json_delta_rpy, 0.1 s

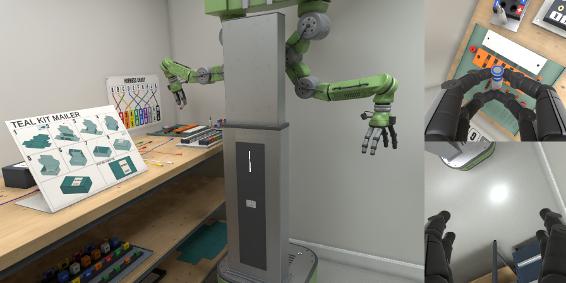R 39 -478 37, 0 0 -100, 89 -46 0, 126, tips 18 -74 147, 18 74 147, -18 74 147, -18 -74 147. L 212 660 196, 38 -8 -92, -80 -52 -29, 11, tips 19 16 146, 18 -11 146, -18 -6 145, -18 4 145. Base. Camera -1335 -569 370, 82 54 -22, 54 -84 -5

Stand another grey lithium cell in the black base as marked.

{"left": {"position": {"x": 12.0, "y": -14.1, "z": 0.6}, "rotation": {"roll": -4.4, "pitch": -1.2, "yaw": 0.4}, "grip": 0.00}}
